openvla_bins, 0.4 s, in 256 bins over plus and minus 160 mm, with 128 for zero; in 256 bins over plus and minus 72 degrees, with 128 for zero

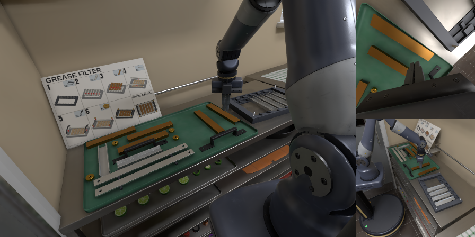R 196 -48 690, 11 85 52, 97 2 -23, 2. Base. Camera 417, -10 -85 -52

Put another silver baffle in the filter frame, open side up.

62 154 100 130 147 139 14 128 128 128
